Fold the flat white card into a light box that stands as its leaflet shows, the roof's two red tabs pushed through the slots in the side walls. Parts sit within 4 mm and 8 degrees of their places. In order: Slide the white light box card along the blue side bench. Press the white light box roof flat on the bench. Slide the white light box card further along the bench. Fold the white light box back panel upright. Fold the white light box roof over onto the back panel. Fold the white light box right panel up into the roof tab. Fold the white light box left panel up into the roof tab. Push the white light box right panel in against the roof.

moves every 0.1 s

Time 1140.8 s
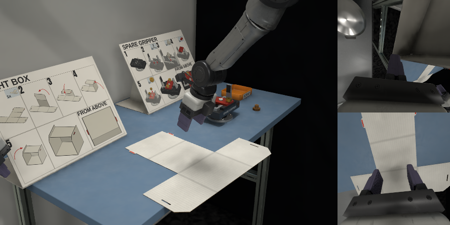C523 R520616508475594523567500574060e562509456 L395632463520588543552454572000e332533423

hold
L500500501
L503500505
L507500510
L509500514
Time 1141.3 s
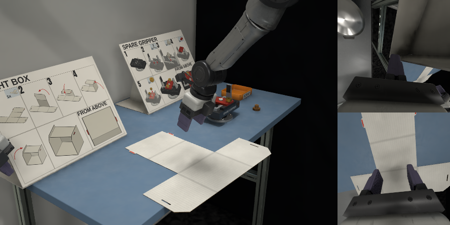C523 R520616508475594523567500574060e562509456 L396632466520588543552454572000e333534425

L509500515
L507500515
L507500517
L506500516e501506514
L506500516
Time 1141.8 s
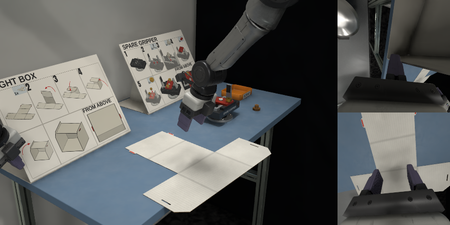C523 R520616508475594523567500574060e562509456 L401632475519588543552454572000e334538430

L506500516
L507500517
L507499516
L506499516
L506500515
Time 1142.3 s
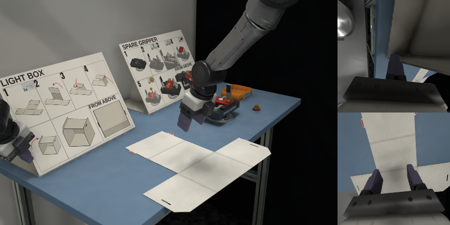C523 R520616508475594523567500574060e562509456 L404632484519588543552454572000e336541436

L505500513
L503500507
hold
hold
hold
L503500506
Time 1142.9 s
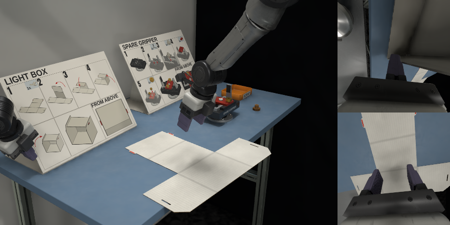C523 R520616508475594523567500574060e562509456 L405632486519588543552454572000e338542438

L505500511e501504511
L506500515
L506500515
L507500514
L507499515
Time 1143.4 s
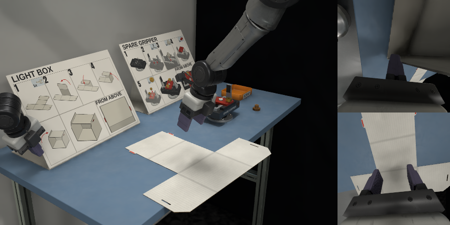C523 R520616508475594523567500574060e562509456 L408632493519588543552454572000e340544444

L506499515
L506500515
L506500515
L506500515
L506500514e504503513
